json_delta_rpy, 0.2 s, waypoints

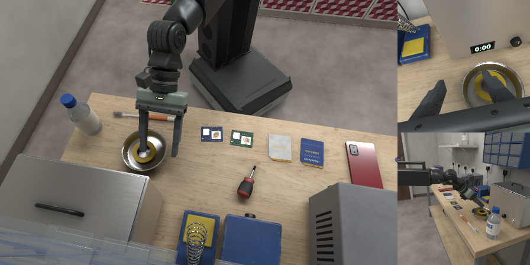R 510 -784 970, 50 -51 -70, -71 -70 0, 69. Camera 763 -821 1515, -38 23 -89, 56 82 -3

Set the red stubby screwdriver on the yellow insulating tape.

{"arm": {"position": {"x": 37.9, "y": 31.7, "z": 0.8}, "rotation": {"roll": 0.0, "pitch": 0.0, "yaw": -3.0}, "grip": 0.60}}
